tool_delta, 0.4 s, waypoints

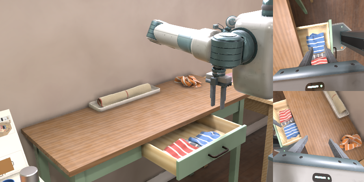R 425 524 1888, -46 88 -7, -12 1 99, 95. L 395 667 1558, 1 100 0, 63 0 -78, 48. Base. Camera 1622, -1 34 94, 100 4 0

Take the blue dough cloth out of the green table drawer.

R513503504507517486512 L538518577500499500497
